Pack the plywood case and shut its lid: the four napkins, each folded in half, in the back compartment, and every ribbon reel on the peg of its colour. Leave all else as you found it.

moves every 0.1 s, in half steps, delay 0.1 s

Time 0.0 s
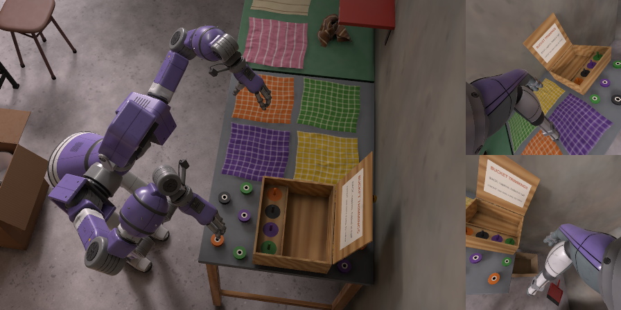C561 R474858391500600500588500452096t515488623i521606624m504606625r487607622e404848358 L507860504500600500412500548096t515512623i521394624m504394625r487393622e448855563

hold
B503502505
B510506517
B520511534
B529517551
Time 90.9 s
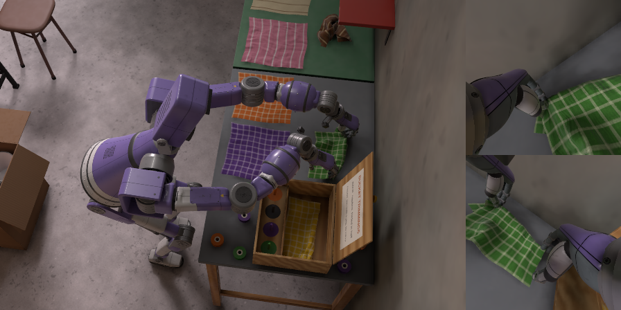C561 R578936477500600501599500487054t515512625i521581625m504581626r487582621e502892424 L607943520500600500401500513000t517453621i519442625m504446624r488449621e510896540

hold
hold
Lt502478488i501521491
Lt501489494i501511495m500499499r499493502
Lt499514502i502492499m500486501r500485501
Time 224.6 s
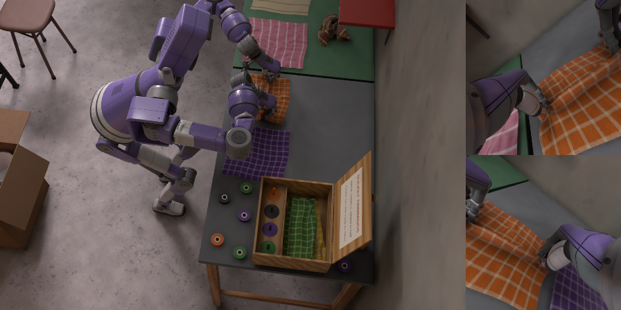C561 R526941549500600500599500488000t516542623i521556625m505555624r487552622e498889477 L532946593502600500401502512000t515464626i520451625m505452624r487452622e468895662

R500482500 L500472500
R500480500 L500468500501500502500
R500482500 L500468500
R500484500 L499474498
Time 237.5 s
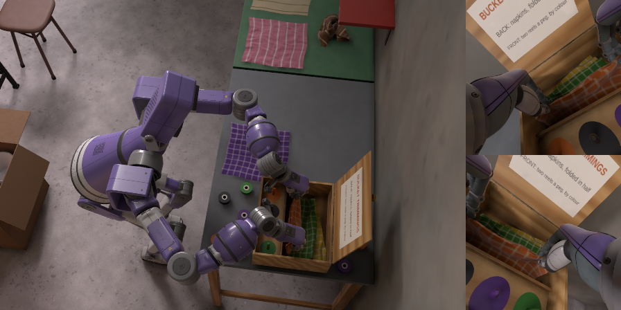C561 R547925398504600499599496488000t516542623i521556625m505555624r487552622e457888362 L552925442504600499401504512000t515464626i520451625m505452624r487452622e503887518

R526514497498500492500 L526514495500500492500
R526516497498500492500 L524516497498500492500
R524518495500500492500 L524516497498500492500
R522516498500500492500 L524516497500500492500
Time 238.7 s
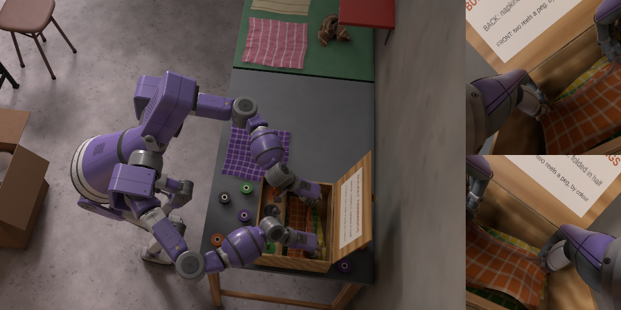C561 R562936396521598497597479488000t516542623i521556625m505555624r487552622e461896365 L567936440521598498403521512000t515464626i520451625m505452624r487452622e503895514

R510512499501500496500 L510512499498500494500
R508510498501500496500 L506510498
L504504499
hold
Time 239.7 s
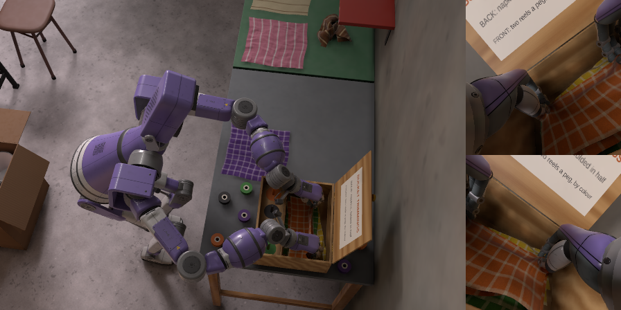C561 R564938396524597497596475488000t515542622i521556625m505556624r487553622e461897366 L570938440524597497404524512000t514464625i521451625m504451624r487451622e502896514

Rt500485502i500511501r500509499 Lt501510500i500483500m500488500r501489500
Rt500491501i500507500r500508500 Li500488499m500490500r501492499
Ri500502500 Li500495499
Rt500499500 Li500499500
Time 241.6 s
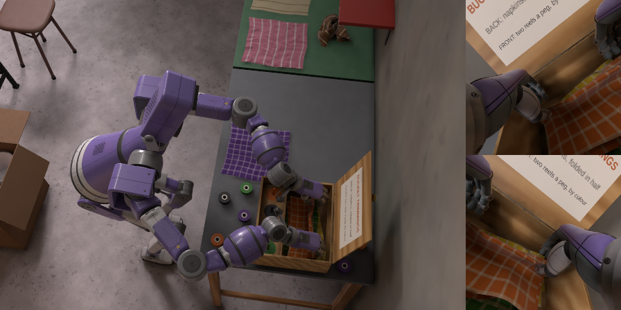C561 R564933396522598497597478488024t515527624i521566625m504566625r487567622e462895366 L569933440521598497403522512025t515473625i521433626m504433625r487434622e503893513

R490458503501500510500e507472504 L490460501501500510500
R488460501501500512500e507470504 L490462503501500510500
R488462501501500510500 L490462501503500510500
R490470501500500508500 L490470501503500510500
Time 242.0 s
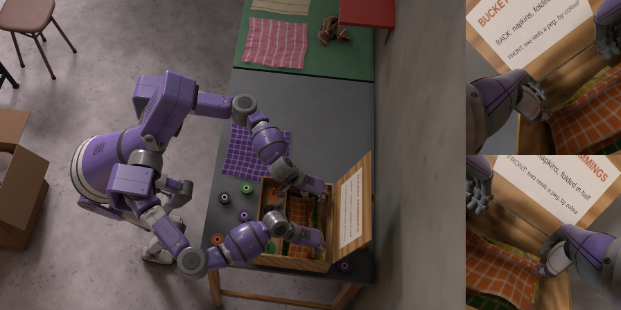C561 R562924397515599498598485488024t515527624i521566625m504566625r487567622e464890367 L567924440515599498402515512025t515473625i521433626m504433625r487434622e503888512

R494476502502500506500 L492476500
R496488501501500504500 L496490501
L498496501501500502500
hold
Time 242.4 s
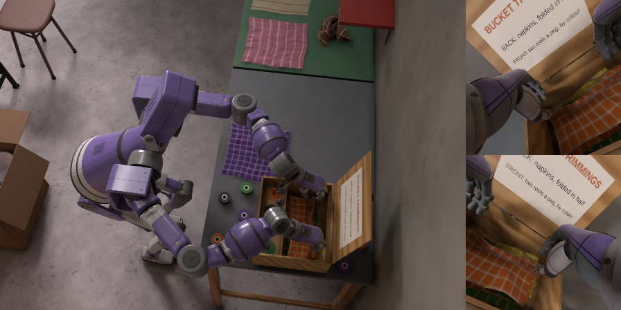C561 R560919397510599499599490488024t515527624i521566625m504566625r487567622e464887367 L565919440511599499401511512025t515473625i521433626m504433625r487434622e502885511

hold
hold
hold
R495482504t500494500i500506500m500506500r500506500 L495482505t500505500i500495500m500495501r500495500
R486464510501502502500t500489500i500511500m500512500r500511500 L487464512499500502500t500510500i500490500m500490501r500489500e502476514
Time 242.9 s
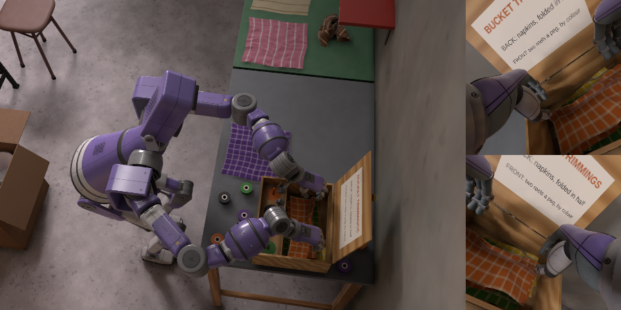C561 R560919397510599499599490488024t515527624i521566625m504566625r487567622e464887367 L565919440510599499401510512025t515473625i521433626m504433625r487433622e502885511

R477442523501502504500t500484500i500516500m500516500r500515500 L478442525499500504500t500515500i500485500m500485501r500488500e501464527
R469434536500500506500t500483500i500517500m500517500r500516500 L471434537499500504500t500517500i500483500m500483500r500487500e502464537
R466444555500500506500r500512500 L468444555500500506500r500487500e500472558
R468464571502500506500i500506500 L466466572
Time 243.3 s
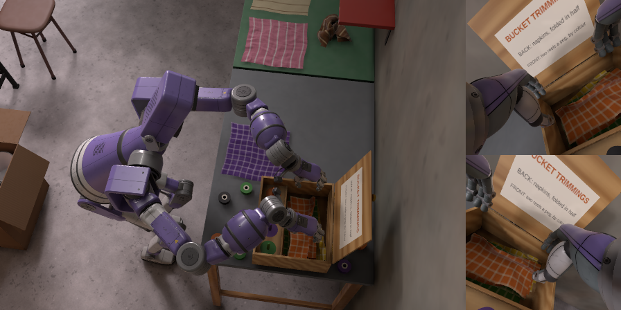C561 R555907402508600499599492487060t515510625i521584625m503585625r487584622e465882368 L560907446508600498401508512058t515489625i521416626m504416626r487419622e503879517

R470482583502500506500 L468482584502500506500
R470494585500500506500e527484528 L471496587502500506500
R469498590500500506500e527484530 L471498589502500508500
R471498587502500506500e528482534 L469500590
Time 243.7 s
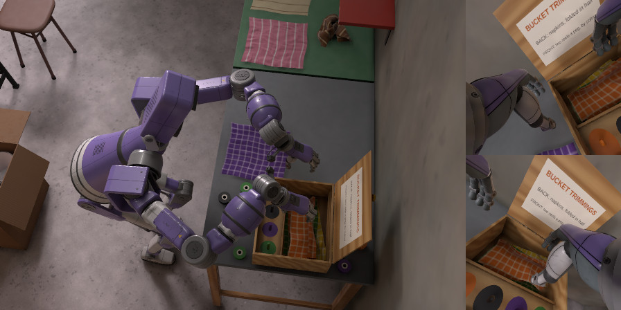C561 R548904420504600499599496487067t515506624i521588625m503588625r487588622e469878372 L553904464504600499401505512067t515494625i521412626m504412626r487412622e502878534

R470500585502500506500 L469500588500500506500
R468498586 L468500586500500506500
R464506585 L465508583
R461508582501500502500 L463508581
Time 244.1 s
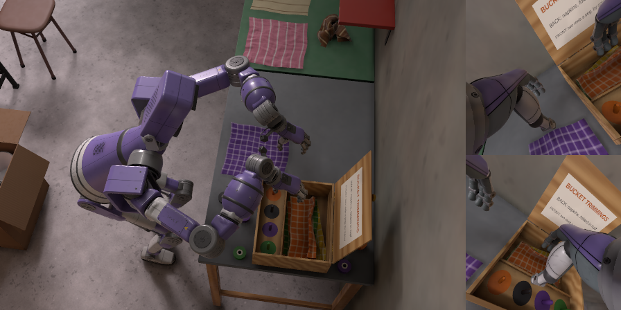C561 R541904438501600500599499487067t515506624i521588625m503588625r487588622e475876380 L546904482501600499401501512067t515494625i521412626m504412626r487412622e497880551

R457512583 L459512582e456508581
R456512581 L459512582
R454512581e526492547 L458512580
R454512581e525488553 L458514580
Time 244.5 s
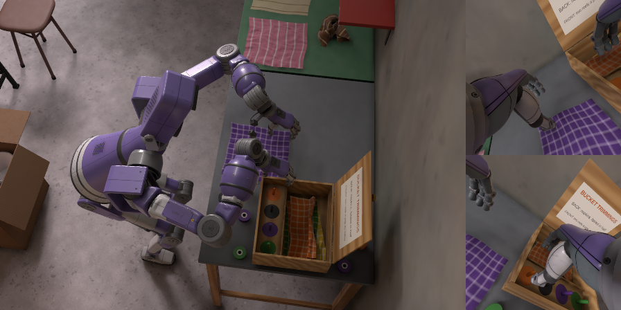C561 R531906456500600500599500487067t515506624i521588625m503588625r487588622e480875388 L537906500501600499401501512067t515494625i521412626m504412626r487412622e488882568

R456512579e524488556 L458514578
R456516579 L458516578
R456530573 L458530572
R457544562e516500549 L461544561
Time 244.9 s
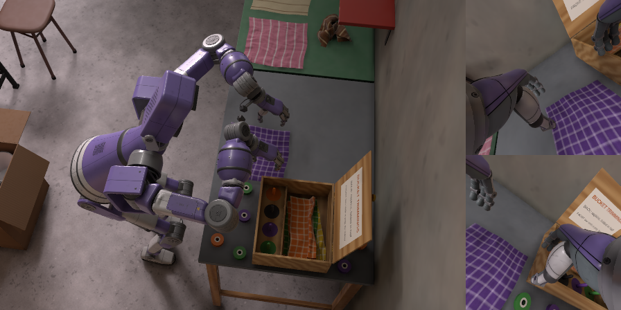C561 R522909472500600500599500487067t515506624i521588625m503588625r487588622e485873400 L528910516501600499401501512067t515494625i521412626m504412626r487412622e474885583

R464554541e508498529 L468552540
R474552520e504504515 L476552519
R483544507 L485546506
R488532503 L490532503
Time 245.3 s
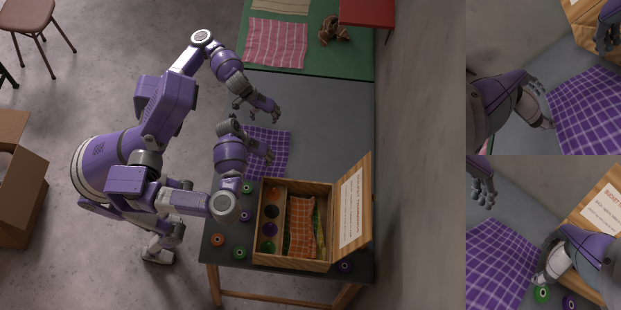C561 R515920480500600500599500487067t515506624i521588625m503588625r487588622e488874407 L522920523501600499401501512067t515494625i521412626m504412626r487412622e462888592

R492518502 L495518504
R496506501
hold
hold
R500512500 L500510500
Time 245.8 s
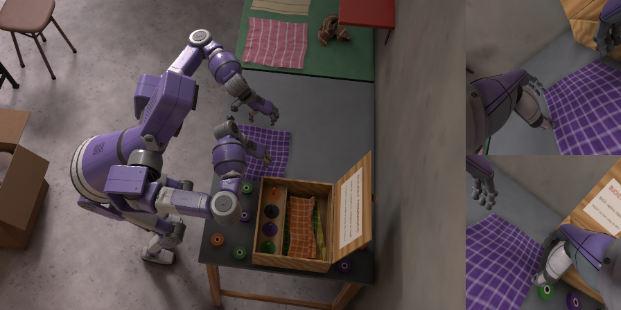C561 R514923480500600500599500487067t515506624i521588625m503588625r487588622e488876408 L521924524500600499401500512067t515494625i521412626m504412626r487412622e460889593

R500524500 L500524500
R500540500500498500500 L498540499
R500550500 L498548501
R498558501 L498556501
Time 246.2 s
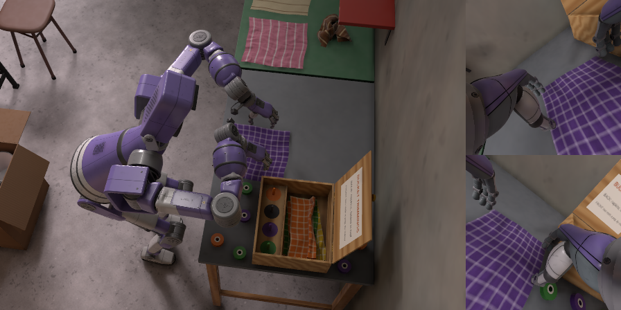C561 R514929480500600500599500488067t515506624i521588625m503588625r487588622e489879408 L521930524500600499401500512067t515494625i521412626m504412626r487412622e459890593

R498556501e502526501 L498554501502500499500
R498550501 L498550501
R498544501 L498544501
R500536500 L500534500
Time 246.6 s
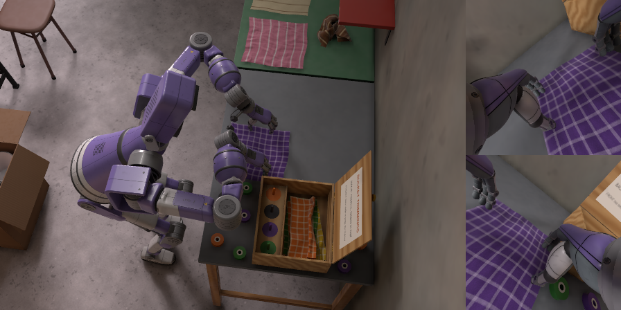C561 R513941480500600500599500488067t515506624i521588625m503588625r487588622e489885408 L520941524500600500401500512067t515494625i521412626m504412626r487412622e458893593

R500530500 L498528501501500502500
R500522500 L500522500
R501516502 L500516500
L500508500
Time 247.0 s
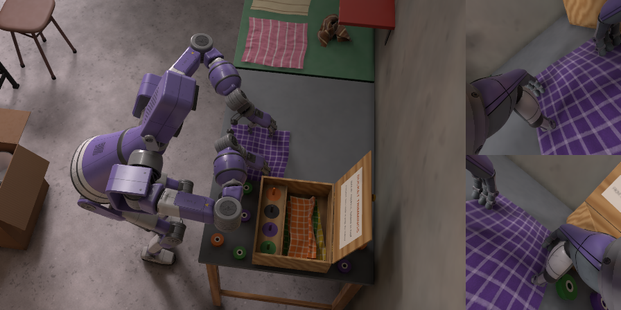C561 R513946480500600500599500488067t515506624i521588625m503588625r487588622e489889408 L520946524499600500401499512067t515494625i521412626m504412626r487412622e458895593

R500502500
hold
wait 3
R500504500 L500504500
R500508500 L500508500
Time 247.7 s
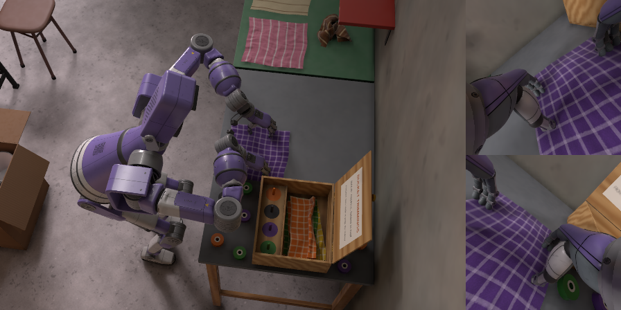C561 R513947481500600500599500488067t515506624i521588625m503588625r487588622e489890408 L520947524500600500401500512067t515494625i521412626m504412626r487412622e458895593

R500510500 L500510500
R500510500 L500510500
R500512500 L500510500
Rm501500501
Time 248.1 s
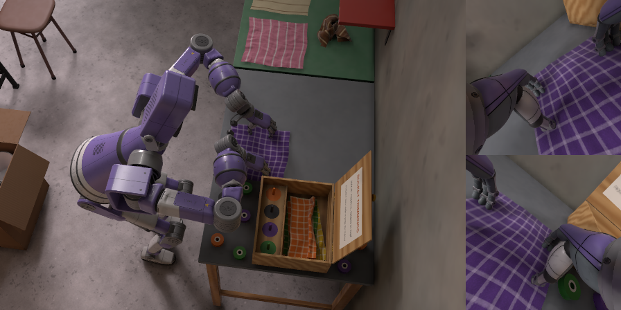C561 R513948481500600500599500488067t515505624i521588625m503588625r487588622e489890408 L520948524501600500401501512067t515494625i521412626m504413625r487412622e458896593

R500510500
hold
Rt500501500
R498510501 Lt500500499
hold
Rm501500501 Li500500499
Rt500504500i500496500m501497500r500498500 Lt500497500i500502499m501502500r500502500
Rt500509500i500491500m500492500r500492500 Lt500493501i500507500m500508501r500508500
R500508500t500502500i500499500m500499500r500494500 L498510501m500511501r500511500
